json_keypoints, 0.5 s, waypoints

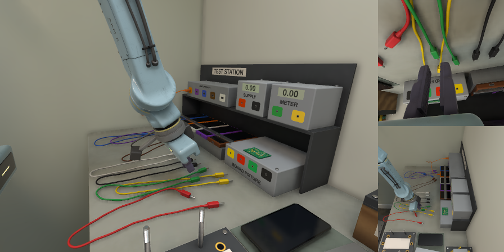R 574 -43 51, 41 1 -91, 0 100 1, 15. Base. Camera 380 -433 275, 44 85 -28, 89 -45 2
{"arm": {"points": [524.3, -43.4, 160.0, 573.8, -60.0, 50.5, 573.9, -25.5, 50.8]}, "base": [0.0, 0.0, 0.000]}

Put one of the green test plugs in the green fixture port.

{"arm": {"points": [539.3, -45.0, 128.2, 589.2, -62.3, 19.1, 589.0, -27.7, 19.0]}, "base": [0.1, -0.2, 0.000]}
